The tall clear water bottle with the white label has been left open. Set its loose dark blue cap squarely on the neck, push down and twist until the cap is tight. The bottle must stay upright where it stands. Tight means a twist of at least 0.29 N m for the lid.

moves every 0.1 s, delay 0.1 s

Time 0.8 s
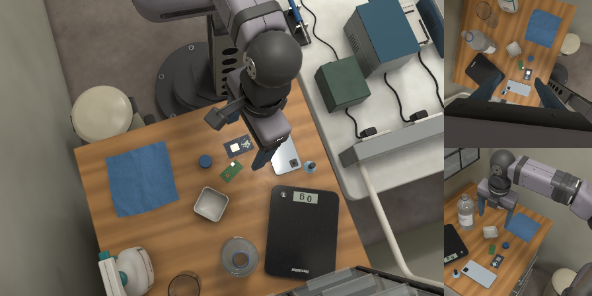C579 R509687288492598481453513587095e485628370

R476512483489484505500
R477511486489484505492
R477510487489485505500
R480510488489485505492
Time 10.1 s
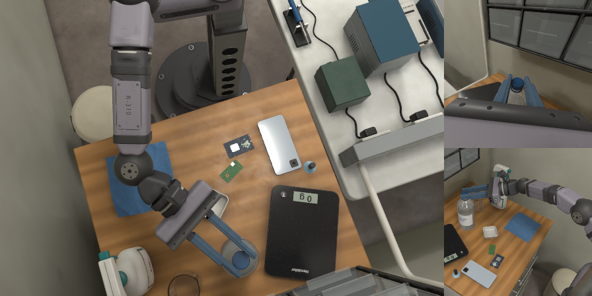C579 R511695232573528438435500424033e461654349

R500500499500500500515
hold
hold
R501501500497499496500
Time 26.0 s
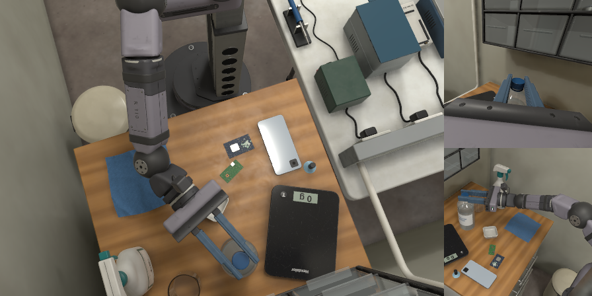C579 R512697229565508424424499435032e465655349

R498535499507524502500
R498539499508522502500
R499542500509519501500
R500543501509517501500
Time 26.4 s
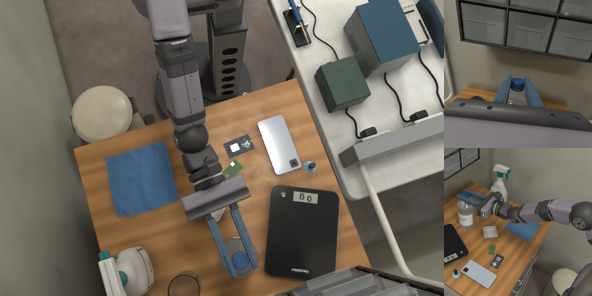C579 R511697228534507406406499466032e475647354

R500543501509516501500
R501542501509514500500
R501542502509512500500
R502541502509511500500
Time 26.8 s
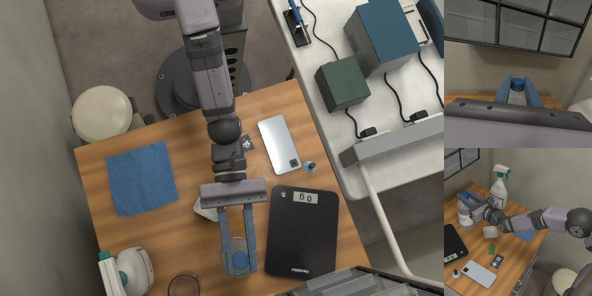C579 R509697227509507401400499491032e484647356

R502541502509511500500
R503540502509510499500
R503540502509509499500
R503539502508509499500
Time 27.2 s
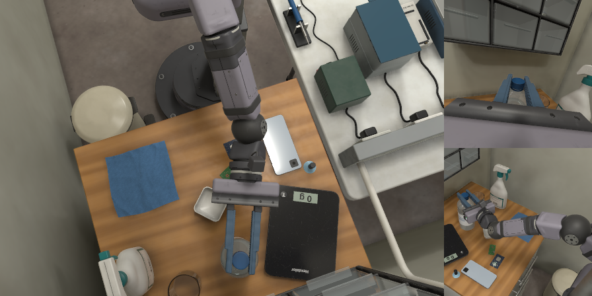C579 R508697227491508401400500509032e490651356

R504539502508509499500
R503538501508510499500
R503538500508510499500
R502537500508509498500
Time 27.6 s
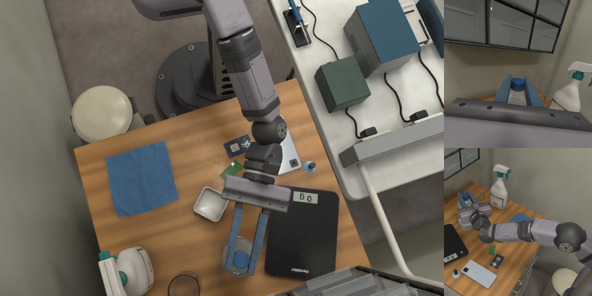C579 R507697228475508403403500525032e495657356

R502537499508509498500
R502537499508506498500
hold
hold
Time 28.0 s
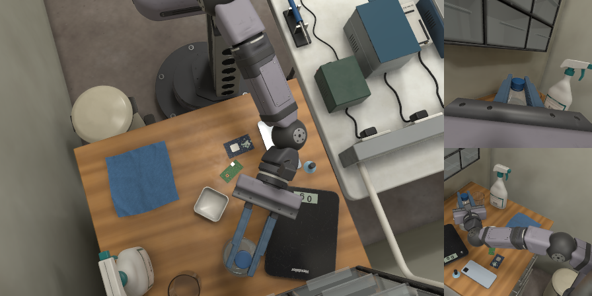C579 R507697228463508407407500537032e499665356

R501520499504500499500
R500505500501500499516
R500502500501500499500
R500500500
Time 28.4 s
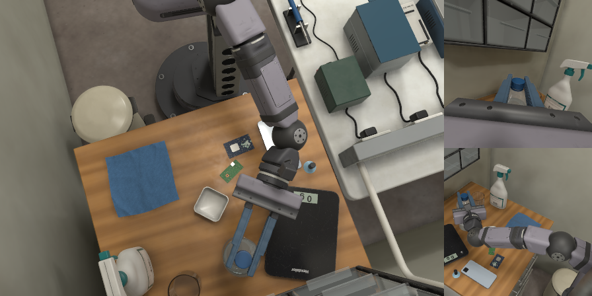C579 R507698229463508407407500537037e499663356

hold
R501499501500499500500
R502501500500492500500
R502501501500484500500
